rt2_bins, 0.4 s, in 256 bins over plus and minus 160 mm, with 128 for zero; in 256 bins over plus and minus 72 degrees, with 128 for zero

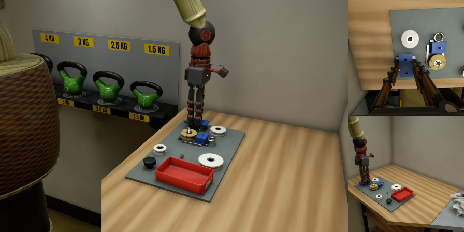R 495 -423 900, 0 0 -100, -98 -21 0, 41. Base. Camera -324 -907 1303, 75 53 -39, 59 -81 2

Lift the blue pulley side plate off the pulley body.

0 129 128 120 128 128 128 149 128 128 128
